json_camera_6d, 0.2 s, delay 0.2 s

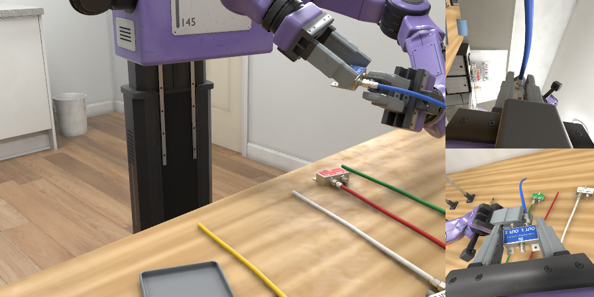R 197 -119 771, 76 64 -13, -50 45 -74, 54. L 229 -91 761, -72 -13 -68, 24 -97 -7, 20. Camera 362, -1 -94 -33
{"right": {"position": [0.197, -0.119, 0.771], "rotation": [0.419, -0.627, -0.657, -0.498, 0.446, -0.744], "gripper": 0.054}, "left": {"position": [0.229, -0.091, 0.761], "rotation": [0.647, 0.211, -0.732, 0.236, -0.969, -0.071], "gripper": 0.020}}

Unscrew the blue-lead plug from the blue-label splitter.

{"right": {"position": [0.197, -0.119, 0.771], "rotation": [0.418, -0.628, -0.656, -0.498, 0.446, -0.744], "gripper": 0.044}, "left": {"position": [0.222, -0.093, 0.754], "rotation": [0.649, 0.211, -0.731, 0.234, -0.970, -0.071], "gripper": 0.000}}
